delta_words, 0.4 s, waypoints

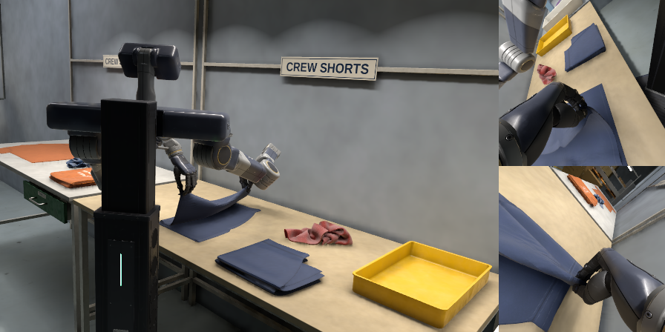R 9 514 1955, -3 99 13, -82 -10 56, 2, tips 17 29 124, 21 46 124, 5 46 125, -12 47 122, -28 49 110. L -241 445 1604, -8 100 4, -87 -9 48, 0, tips 17 -50 122, 22 -66 125, 5 -62 125, -12 -60 122, -28 -61 109. Base. Camera 612, 1 20 98, 100 -6 0

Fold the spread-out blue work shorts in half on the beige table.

R left 2 away 1 tipaway 0 close 2t503535485i497482490m500492495r500501500l500500500 L left 3 away 1 tipaway 0 open 1t504473483i499519494m500508497l500500500 B497495501
